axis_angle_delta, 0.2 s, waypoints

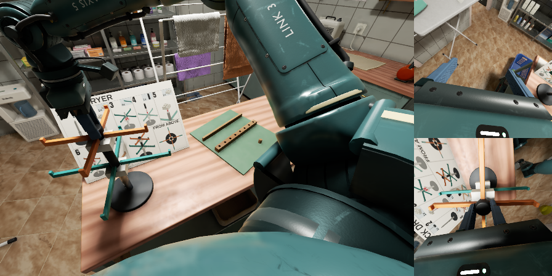R 497 -74 291, 0 0 -100, -94 34 0, 32. L 373 445 328, 76 14 -63, 18 -98 0, 110. Base. Head -43 44. Camera 87 -57 553, 53 -50 -69, -69 -73 0

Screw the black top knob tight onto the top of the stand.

right position: 0.1 0.0 -1.0; rotation: 0.29 -0.40 -0.87 0.9; gripper: 2.3
left position: 0.1 0.0 -0.1; rotation: 0.03 1.00 -0.09 0.1
base: 0.0 0.0 0.0
